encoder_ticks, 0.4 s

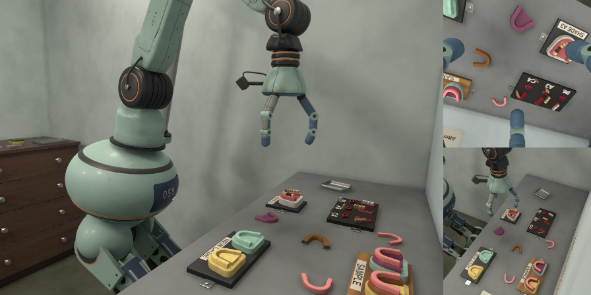R joints 17 7 114 4 49 -90, 377 -112 928, -1 1 -100, 33 95 1, 107, tips 0 -65 147, 52 30 147, -52 30 147. Torso joints 186. Base. Camera 464 -772 1008, -32 93 -16, 95 33 2
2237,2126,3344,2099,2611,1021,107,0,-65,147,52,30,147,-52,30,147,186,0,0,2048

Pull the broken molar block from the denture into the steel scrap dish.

2201,2156,3365,2112,2560,1240,77,0,-52,147,36,21,144,-36,21,144,186,0,0,2048
